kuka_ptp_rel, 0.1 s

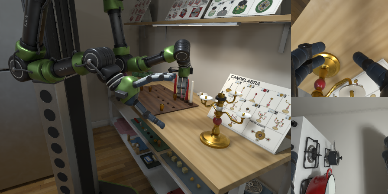R joints 10 -36 141 0 -63 0, 437 -286 342, 97 -18 -14, 14 -2 99, 126, tips 0 -75 146, 12 74 147, -12 74 147. L joints -15 2 110 -42 -109 -100, 468 187 212, 2 -2 -100, 18 98 -1, 42, tips 0 29 145, 12 -30 147, -12 -30 146. Torso joints 816. Base. Camera 504 -754 535, -23 90 -36, 97 25 0

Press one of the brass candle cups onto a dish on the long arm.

L: PTP_REL {A1 2.22, A2 -1.95, A3 0.09, A4 0.23, A5 0.29, A6 2.63}
L: GRIP(36.9)
